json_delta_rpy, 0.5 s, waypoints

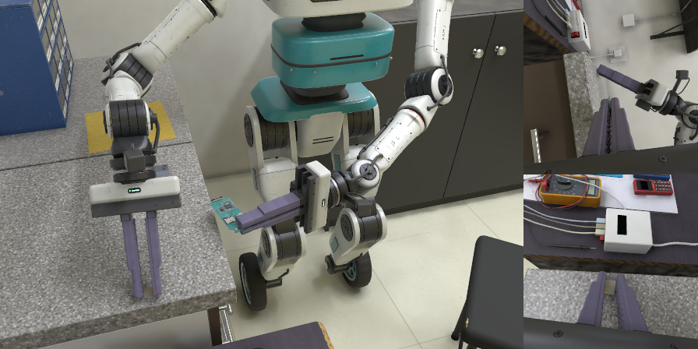R 558 -502 19, 57 -5 -82, -9 -100 0, 16. L 476 -328 35, 26 -97 0, 0 0 100, 3. Camera 1064 -457 581, -78 21 -59, 27 96 -1

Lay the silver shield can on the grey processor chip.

{"right": {"position": {"x": -23.5, "y": 29.0, "z": 62.6}, "rotation": {"roll": 0.0, "pitch": -0.1, "yaw": 4.7}, "grip": 0.11}, "left": {"position": {"x": -0.1, "y": 0.3, "z": 0.2}, "grip": 0.00}}
